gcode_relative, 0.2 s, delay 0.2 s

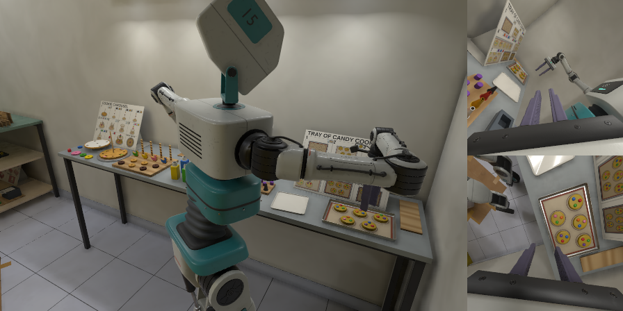R 508 -255 143, 0 -1 -100, 99 11 0, 50. L 267 263 200, 37 -93 -1, -43 -18 89, 21. Base. Camera -369 -756 688, 48 79 -38, 86 -51 1

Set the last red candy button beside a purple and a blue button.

M2
